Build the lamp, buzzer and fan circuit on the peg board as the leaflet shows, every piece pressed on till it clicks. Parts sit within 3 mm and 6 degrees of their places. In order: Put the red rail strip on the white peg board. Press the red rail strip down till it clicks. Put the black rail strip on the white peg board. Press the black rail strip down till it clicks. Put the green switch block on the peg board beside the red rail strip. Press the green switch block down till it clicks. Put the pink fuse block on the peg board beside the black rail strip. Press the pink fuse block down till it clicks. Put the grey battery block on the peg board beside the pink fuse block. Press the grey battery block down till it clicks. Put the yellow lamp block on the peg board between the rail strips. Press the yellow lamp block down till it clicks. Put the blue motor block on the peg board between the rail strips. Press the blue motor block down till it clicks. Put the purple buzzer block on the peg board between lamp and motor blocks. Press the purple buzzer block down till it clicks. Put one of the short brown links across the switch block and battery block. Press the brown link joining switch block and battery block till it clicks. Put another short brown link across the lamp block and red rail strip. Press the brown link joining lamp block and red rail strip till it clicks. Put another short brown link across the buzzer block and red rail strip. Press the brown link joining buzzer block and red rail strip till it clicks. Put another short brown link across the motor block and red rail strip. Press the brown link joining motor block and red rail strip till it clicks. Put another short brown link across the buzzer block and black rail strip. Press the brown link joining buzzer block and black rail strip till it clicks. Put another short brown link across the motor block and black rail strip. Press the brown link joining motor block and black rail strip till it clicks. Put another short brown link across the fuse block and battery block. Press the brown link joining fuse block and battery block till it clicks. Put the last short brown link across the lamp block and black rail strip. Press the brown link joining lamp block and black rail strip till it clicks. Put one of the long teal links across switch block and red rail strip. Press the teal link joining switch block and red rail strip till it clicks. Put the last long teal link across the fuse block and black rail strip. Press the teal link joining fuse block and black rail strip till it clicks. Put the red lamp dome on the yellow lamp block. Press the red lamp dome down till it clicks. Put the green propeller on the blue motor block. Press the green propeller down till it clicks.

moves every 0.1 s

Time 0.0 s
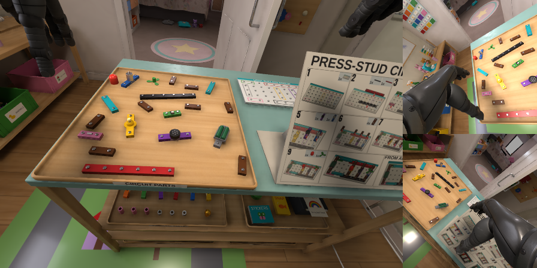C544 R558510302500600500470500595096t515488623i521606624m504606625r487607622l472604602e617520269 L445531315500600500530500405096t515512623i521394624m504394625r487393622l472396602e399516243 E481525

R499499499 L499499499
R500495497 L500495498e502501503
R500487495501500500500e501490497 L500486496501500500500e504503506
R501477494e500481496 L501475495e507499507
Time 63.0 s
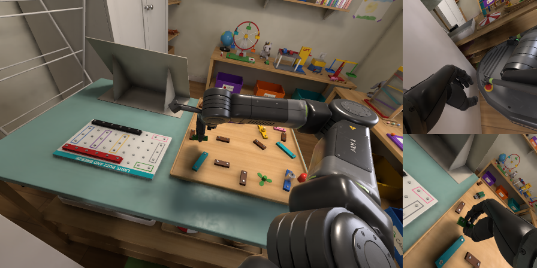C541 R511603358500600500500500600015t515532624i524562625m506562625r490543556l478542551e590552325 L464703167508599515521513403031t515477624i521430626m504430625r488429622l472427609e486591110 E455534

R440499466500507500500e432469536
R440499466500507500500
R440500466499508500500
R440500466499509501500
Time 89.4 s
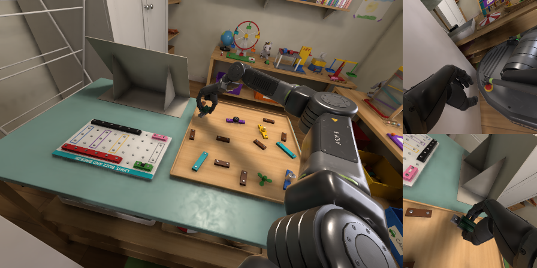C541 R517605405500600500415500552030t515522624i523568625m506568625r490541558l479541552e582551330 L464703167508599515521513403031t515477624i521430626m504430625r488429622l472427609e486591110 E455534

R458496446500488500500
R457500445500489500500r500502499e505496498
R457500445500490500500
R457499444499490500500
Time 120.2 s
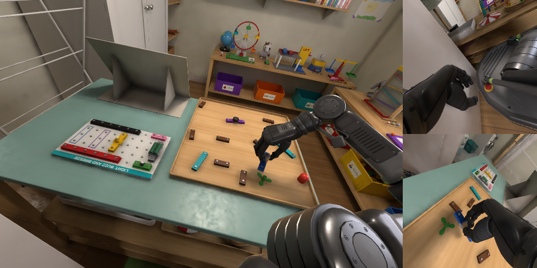C541 R564602340500600500400500501016t515531624i524562625m506561625r490541557l479541552e622565274 L464703168508599515521513403031t515477624i521430626m504430625r488429622l472427609e486591111 E455534

R434497521l500501499
R432497521r500501499
R433496522
R433496523
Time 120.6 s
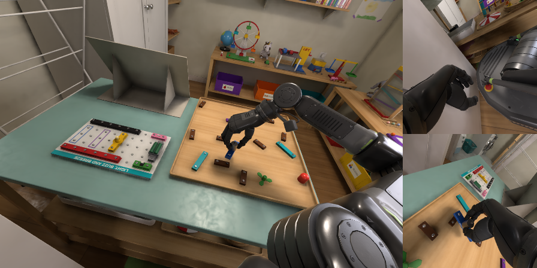C541 R540601347500600500400500501016t515531624i524562625m507561625r490542556l478542551e615560295 L464703167508599515521513403031t515477624i521430626m504430625r488429622l472427609e486591110 E455534

R434497523
R434497523
R438497521
R445496519
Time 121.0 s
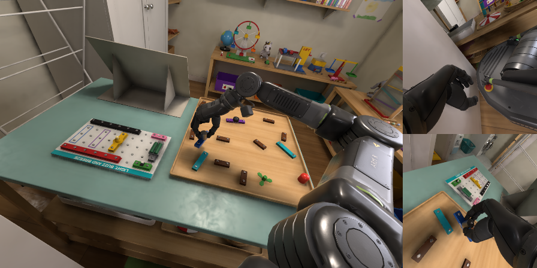C541 R514600356501600499400501501016t515531624i524562625m507561625r490542556l478542551e601556316 L464703167508599515521513403031t515477624i521430626m504430625r488429622l472427609e486591110 E455534

R456497515
R468498511
R481499506
R492499503
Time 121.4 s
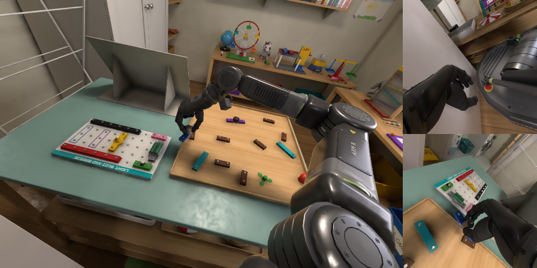C541 R500599360500600500400500501016t515531624i524562625m507561625r490542556l478542551e591554325 L464703167508599515521513403031t515477624i521430626m504430625r488429622l472427609e486591110 E455534

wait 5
R499500500
hold
hold
hold
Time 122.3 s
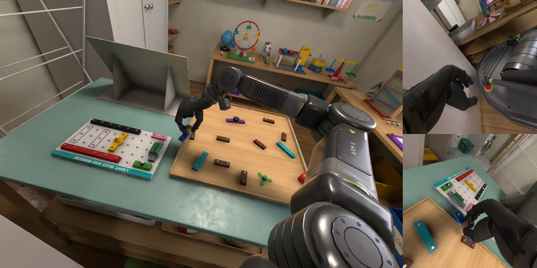C541 R500599361500600500400500501016t515531624i524562625m507561625r490542556l478542551e590554325 L464703167508599515521513403031t515477624i521430626m504430625r488429622l472427609e486591110 E455534

B500500505
B500500518
B500501536
B500501551
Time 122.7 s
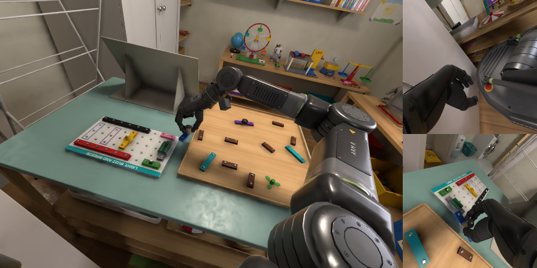C541 R500599361500600500400500501016t515531624i524562625m507561625r490542556l478542551e593554323 L464703167508599515521513403031t515477624i521430626m504430625r488429622l472427609e484591111 E455534

B501501558
B501501556
B500501546
B500501530
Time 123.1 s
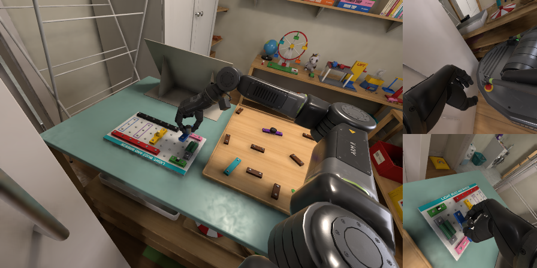C541 R500599360500600500400500501016t515531624i524562625m507561625r490542556l478542551e592554324 L464702167508599515521513403031t515477624i521430626m504430625r488429622l472427609e485591110 E455534

hold
hold
hold
hold
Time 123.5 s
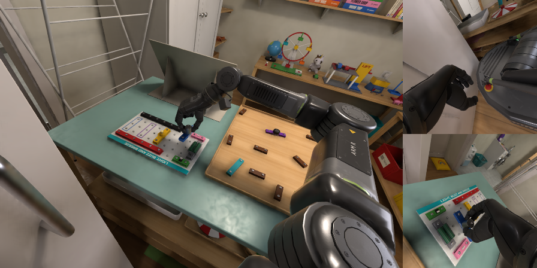C541 R500599361500600500400500501016t515531624i524562625m507561625r490542556l478542551e590554325 L464703167508599515521513403031t515477624i521430626m504430625r488429622l472427609e486591110 E455534

hold
R487500504
R474501510500499500500
R456502517500498500500
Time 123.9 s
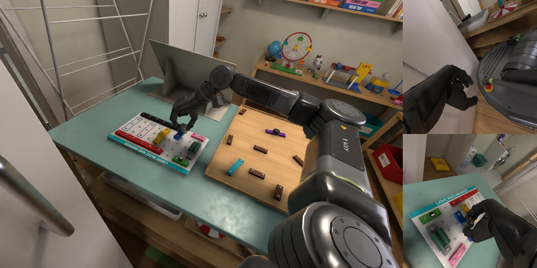C541 R493600363500600500400500501016t515531624i524562625m507561625r490542556l478542551e586554328 L464703167508599515521513403031t515477624i521430626m504430625r488429622l472427609e486591110 E455534

R443503522500498500500
R435503524500498500500
R434503524500498500500e433497522
R433503525501497500500e427497517
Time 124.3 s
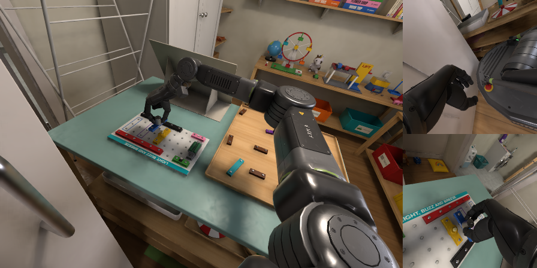C541 R471601372500600499400500498016t515531624i524562625m507561625r490542556l478542551e562554338 L464703167508599515521513403031t515477624i521430626m504430625r488429622l472427609e486591110 E455534

R433503525501497500500e424500510
R440505522501498500500e429504503
R450506518501498501500e437505497
R466509513
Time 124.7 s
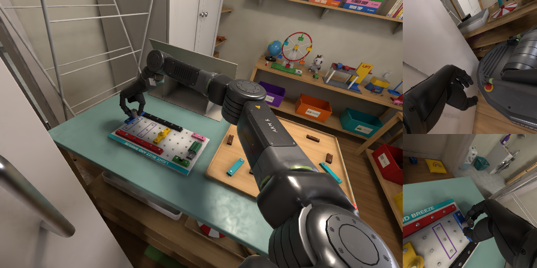C541 R447603380501600499400500494016t515531624i524562625m507561625r490542556l478542551e533555340 L465702167508599515521513403031t515477624i521430626m504430625r488429622l472427609e487590110 E455534

R481510507
R493507504
hold
hold
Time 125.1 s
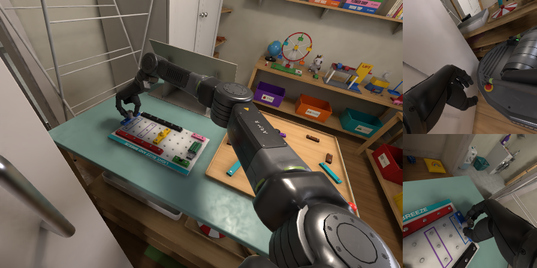C541 R442607383500600500400500493016t515531624i524562625m507561625r490542556l478542551e525557339 L465703167508599515521513403031t515477624i521430626m504430625r488429622l472427609e487591110 E455534

hold
hold
hold
R500498500
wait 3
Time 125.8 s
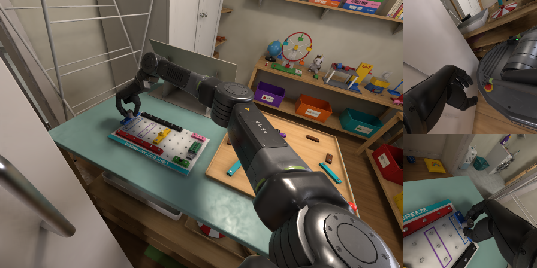C541 R442606383500600500400500493016t515531624i524562625m507561625r490542556l478542551e525556339 L465703167508599515521513403031t515477624i521430626m504430625r488429622l472427609e487591110 E455534

R501504500501500500500
R503509500502500500500
R502511500
R501510500
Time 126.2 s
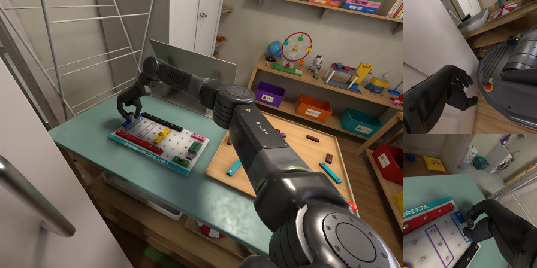C541 R443609383500600502400500493016t515531624i524562625m507561625r490542556l478542551e527558339 L465703167508599515521513403031t515477624i521430626m504430625r488429622l472427609e487591110 E455534

R500507500
R500505500
R500503500
R500504500
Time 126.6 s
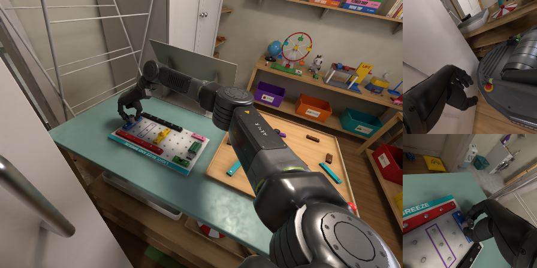C541 R443612383500600502400500493016t515531624i524562625m507561625r490542556l478542551e527559339 L465703167508599515521513403031t515477624i521430626m504430625r488429622l472427609e487591110 E455534

R500503500
R500503500
Rt503521493m499488495r499501499
hold
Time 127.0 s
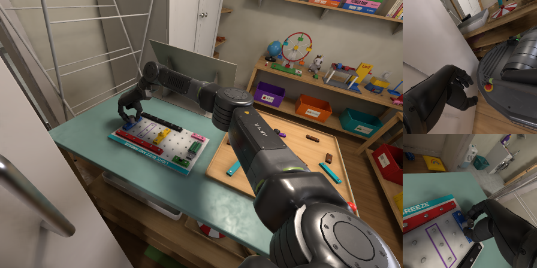C541 R442613383499600502400500494016t515531624i524562625m506561625r490543556l478542551e526560339 L465703167508599515521513403031t515477624i521430626m504430625r488429622l472427609e487591110 E455534

hold
R500503500499500499500t504533485i497484494m499483491r500500501
R500504500498500499500t506545475i496478490m499477487
R500506500t507545474i496477490m499476486
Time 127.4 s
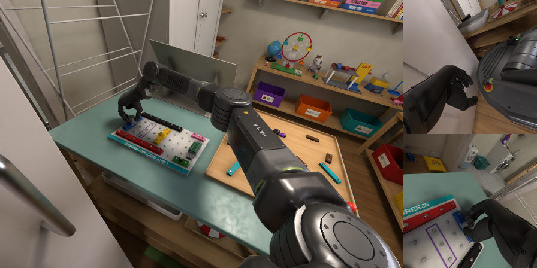C541 R442613383500600501400500494014t515532624i526561625m505560625r490543557l478542551e526560339 L464703167508598515521513403031t515477624i521430626m504430625r488429622l472427609e487591110 E455534

R500508500t507545474i495477489m499475486r500501499
R499510499i492478490
R499513499i490483492m499474485
R499516499
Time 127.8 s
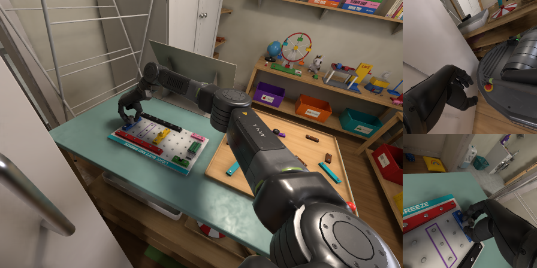C541 R442614384499600501400499494010t516534623i531556624m506561625r490543556l478542551e525561340 L464703168508598515521513403031t515477624i521430626m504430625r488429622l472427609e486591111 E455534

R500517500t506544474i490484493m499475487
R500517500
hold
Ri491482491
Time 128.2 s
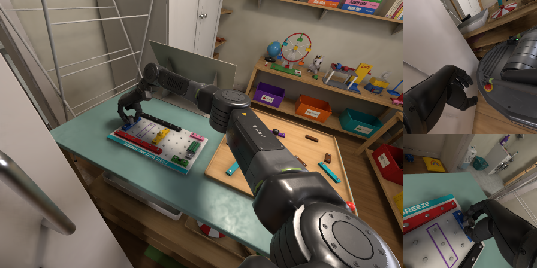C541 R441614384498600501400498494011t515534623i529558624m505562625r490543556l478542551e524561340 L464703168508598515521513403031t515477624i521430626m504430625r488429622l472427609e486591111 E455534

hold
hold
hold
hold
hold
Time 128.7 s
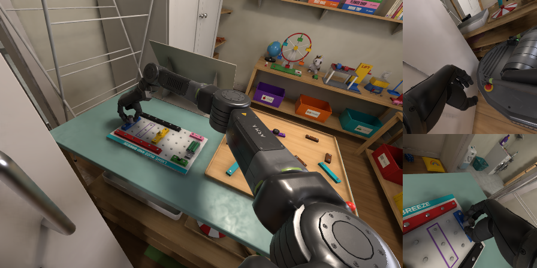C541 R441614384498600501400498494011t514534623i527559624m504562625r490543556l478542551e524561340 L464703168508598515521513403031t515477624i521430626m504430625r488429622l472427609e486591111 E455534

hold
hold
hold
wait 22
R503508500t506536482i493483493m501479490
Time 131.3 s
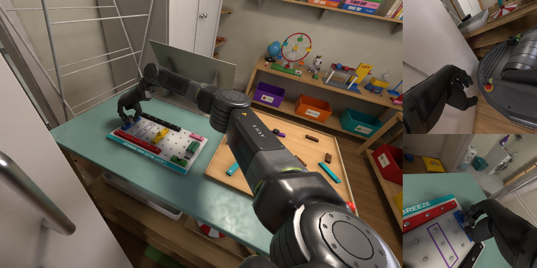C541 R441614384498600501400498494011t514534623i527559624m504562625r490543556l478542551e525561340 L464703168508598515521513403031t515477624i521430626m504430625r488429622l472427609e486591111 E455534

R503501500t502515495i497494498m501491497
R502499500t500499500i500499500m499499500
R501498500t499499500i501500500m498500500
R501498500t500498499i500501499m499501499
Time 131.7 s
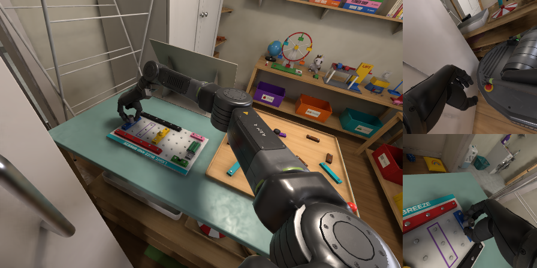C541 R442613383500600500400500494015t514532623i528560625m505564626r490543556l478542551e526560339 L465702167508599515521513403031t515477624i521430626m504430625r488429622l472427609e487590110 E455534

R501498500i500502499m500501499
R500497500t500495500i499504499m499504499r500499501l500500501
R500495500t500495501i499505500m501504499r500498504l500500502
R500486499t501490501i498510500m501509499r500499504l500499503
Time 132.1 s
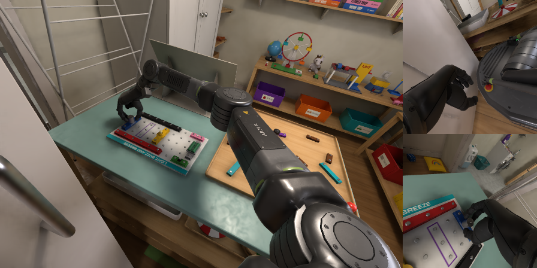C541 R443612383500600500400500494024t514528623i528566624m504568625r490542557l478542552e526560339 L465702167508599515521513403031t515477624i521430626m504430625r488429622l472427609e487590110 E455534

R503477500t501492501i497510501m502506500r500497504l501497504
R518468501500501500500i497506501r500499506l501498505e521482504
R536466502499504500500l500500503e541480505
R551476504500514500500i499499500l500501503
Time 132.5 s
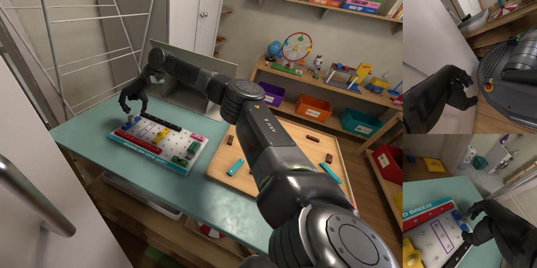C541 R450600383500600500400500496039t515521624i525575625m506574625r490540564l478539557e534553340 L465703167509598515521513403031t515477624i521430626m504430625r488429622l472427609e487591110 E455534

R557490503500524500500i499499500r500500502l500500502
R562499503499527500500
R565499503499525500500
R568500503499523500500
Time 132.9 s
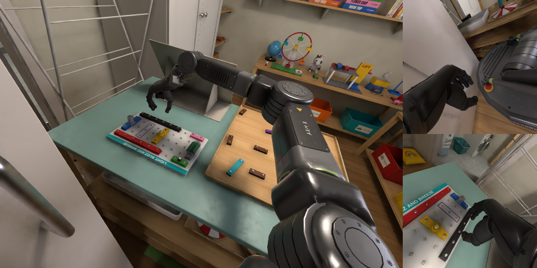C541 R471598385500600500403500526039t515520624i524574625m506574625r490540566l478539559e563551338 L464703167508599515521513403031t515477624i521430626m504430625r488429622l472427609e486591110 E455534

R568500504500523500500
R568500504500523500500
R567500504499523499500
R567500504499522499500
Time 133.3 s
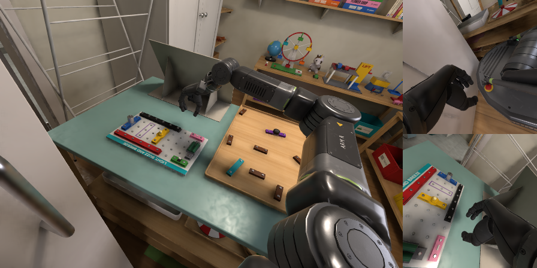C541 R500598387499600500417499556039t515520624i524574625m506574625r490540566l478539559e586553328 L464703167508599515521513403031t515477624i521430626m504430625r488429622l472427609e486591110 E455534

R566500504500522500500
R567500504500522500500
R568500505499523499500e533508469
R567500505499523499500e528509470
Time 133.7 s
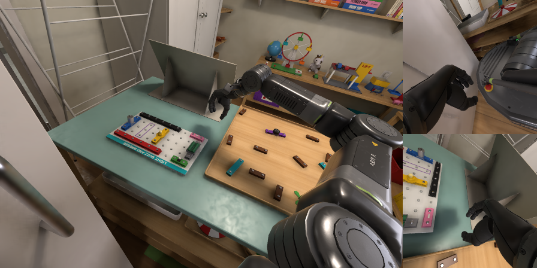C541 R528598388499600500439499579039t515520624i524574625m506574625r490540566l478539559e601556315 L464703167508599515521513403031t515477624i521430626m504430625r488429622l472427609e486591110 E455534

R566500504500522499500e525510471
R567499504500522499500e521509472
R567499504500522499500e517508475
R568500505500523499500e515507476
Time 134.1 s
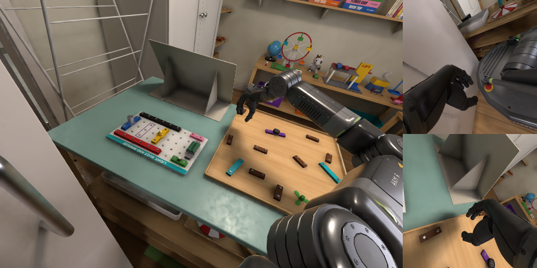C541 R560598390500600500471500596039t515520624i524574625m506574625r490540566l478539559e610560303 L464703167508599515521513403031t515477624i521430626m504430625r488429622l472427609e486591110 E455534

R567500505500523500500e512505479
R563500504500526500500e509504483
R560500503500527499500
R554502503500521499500
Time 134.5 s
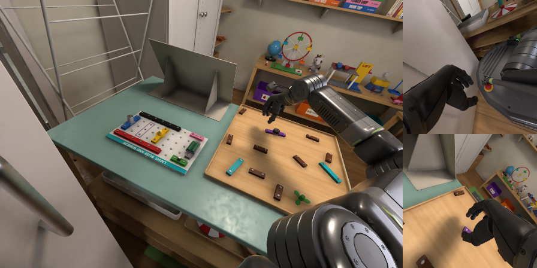C541 R584598392499600500503500600039t515520624i524574625m506574625r490540566l478539559e614561296 L464702167508599515521513403031t515477624i521430626m504430625r488429622l472427609e486590110 E455534

R545506503500512499500
R530512502
R514514501500502499500
R503510501
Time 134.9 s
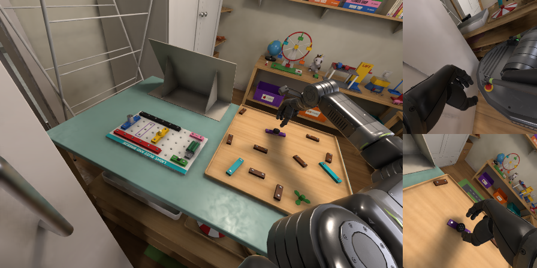C541 R601602393500600500519500598039t515520624i524574625m506574625r490540566l478539559e616561293 L464702167508599515521513403031t515477624i521430626m504430625r488429622l472427609e486590110 E455534

R499503501500500500500
hold
hold
R499499500
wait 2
R498499500
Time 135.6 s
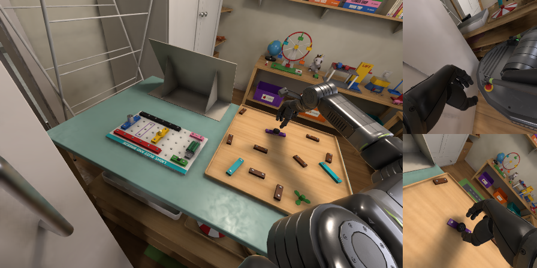C541 R601603393499600500519500598039t515520624i524574625m506574625r490540566l478539559e616561293 L464702167508599515521513403031t515477624i521430626m504430625r488429622l472427609e486590110 E455534

hold
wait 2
R501505501
R503511502500501499500
R503518501e500505500
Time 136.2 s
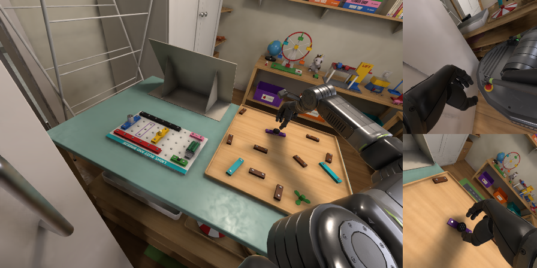C541 R602605393500600500519500598039t515520624i524574625m506574625r490540566l478539559e616561293 L464702167508599515521513403031t515477624i521430626m504430625r488429622l472427609e486590110 E455534

R501520501
R500518500
R500514500t500502500i500497500m500498500
R499508500t500504500i500495500m500495500
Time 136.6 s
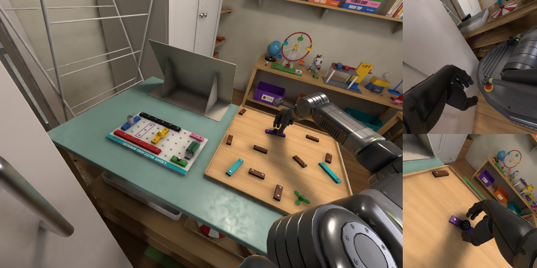C541 R602614394500600500519500598038t515520624i524573625m506574625r490540566l478539559e615563293 L464703167508599515521513403031t515477624i521430626m504430625r488429622l472427609e486591110 E455534

R499504500i500495500
Rt500504500i500495500m500495500
Rt500503500i500495500m500495500
Rt500503500i500495500m500495500
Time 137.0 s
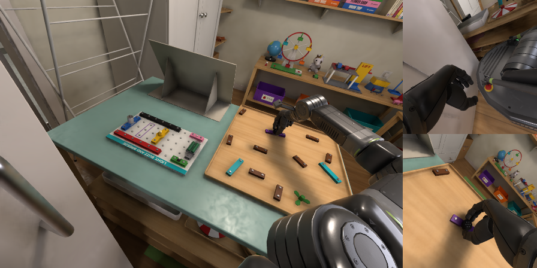C541 R602615394500600500519500598027t515525624i524566625m506568625r490540566l478539559e615563294 L464703167508599515521513403031t515477624i521430626m504430625r488429622l472427609e486591110 E455534

Rt500503500i500495500m500495500
Rt500499500i500500499m500495500
Rt500503499i500498499m500499499
Rt501513497i499494498m500496498r500500498l501500499
